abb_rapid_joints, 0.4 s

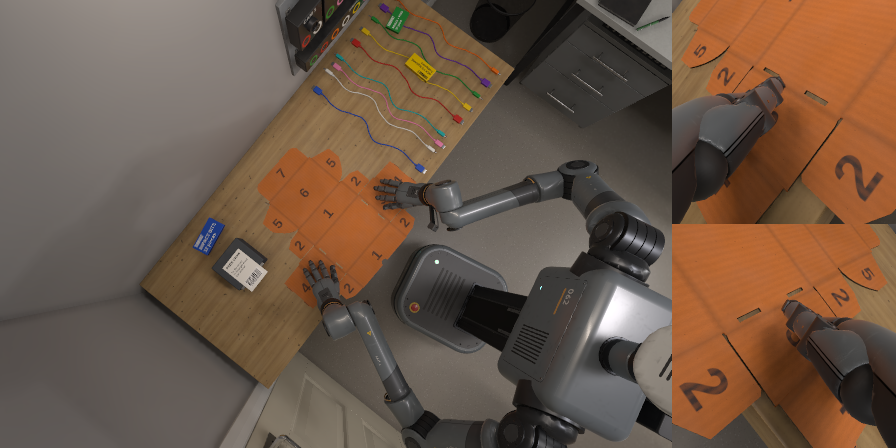R joints 1 41 -38 117 16 -70 42, 453 -183 832, -20 -2 -98, 97 12 -20, 28, tips 59 103 74, 33 140 100, 6 156 98, -22 144 97. L joints 16 35 -34 99 35 -66 6, 541 178 831, -17 11 -98, -83 52 20, 29, tips 58 -103 74, 33 -141 99, 6 -156 98, -22 -144 97. Torso joints 739. Base. Camera 583 71 2068, 3 -7 -100, -89 -46 0
T_ROB_R: MoveAbsJ [1.3,41.2,-38.0,117.0,15.7,-70.3,41.9], vmax, fine, tool0;
T_ROB_R: g_MoveTo 28.2;
T_ROB_R: Set_thumb [58.5,103.3,73.7];
T_ROB_R: Set_index [33.0,140.2,99.9];
T_ROB_R: Set_middle [5.6,155.9,98.0];
T_ROB_R: Set_ring [-21.9,144.0,96.8];
T_ROB_L: MoveAbsJ [15.9,35.2,-34.1,99.3,35.0,-66.4,5.8], vmax, fine, tool0;
T_ROB_L: g_MoveTo 28.6;
T_ROB_L: Set_thumb [57.7,-103.3,73.6];
T_ROB_L: Set_index [33.0,-140.6,99.4];
T_ROB_L: Set_middle [5.6,-156.0,97.8];
T_ROB_L: Set_ring [-21.9,-144.2,97.3];
Set_torso [738.9];
Set_base [0.0,0.0,0.0];

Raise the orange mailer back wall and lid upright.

T_ROB_R: MoveAbsJ [-0.6,42.1,-37.8,118.8,15.6,-70.7,42.0], vmax, fine, tool0;
T_ROB_R: g_MoveTo 26.0;
T_ROB_R: Set_thumb [58.4,102.8,73.7];
T_ROB_R: Set_index [33.6,142.1,96.2];
T_ROB_R: Set_middle [5.6,151.5,103.5];
T_ROB_R: Set_ring [-21.5,143.3,97.5];
T_ROB_L: MoveAbsJ [14.6,35.5,-34.8,101.2,34.4,-67.9,6.6], vmax, fine, tool0;
T_ROB_L: g_MoveTo 24.3;
T_ROB_L: Set_thumb [58.6,-102.9,74.0];
T_ROB_L: Set_index [33.0,-140.6,97.4];
T_ROB_L: Set_middle [5.6,-149.9,104.4];
T_ROB_L: Set_ring [-21.6,-144.2,97.4];
Set_base [-0.2,0.0,0.0];
